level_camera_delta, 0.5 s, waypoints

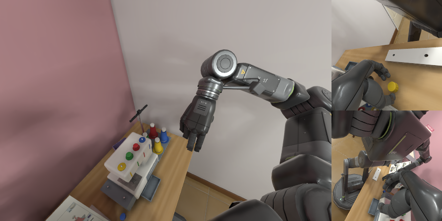R 98 296 205, 0 100 0, -51 0 -86, 34, tips 15 22 125, 23 71 126, 7 71 125, -10 40 66, -21 39 59. L -231 741 -57, 0 100 0, -94 0 -33, 41, tips 15 -19 124, 24 -75 125, 7 -75 125, -10 -40 66, -21 -39 59. Base. Camera 779, 0 64 77, 100 0 0

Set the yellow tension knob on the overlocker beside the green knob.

R500501499500500500499t499501499i501500499m500500500r500500499l500500500 L500520500500500500487t500495500i500508500m500509500r500500499l500500500 B500500500
